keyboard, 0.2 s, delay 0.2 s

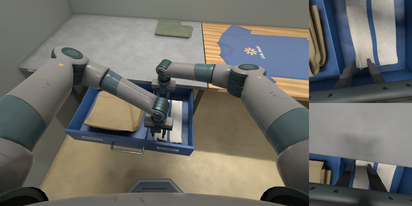R 51 719 528, 0 100 0, 99 0 -14, 44. L 19 720 301, 0 100 0, 99 0 -14, 44. Base. Head 0 54. Camera 1395, 0 82 58, 100 0 0

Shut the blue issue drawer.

R> d1
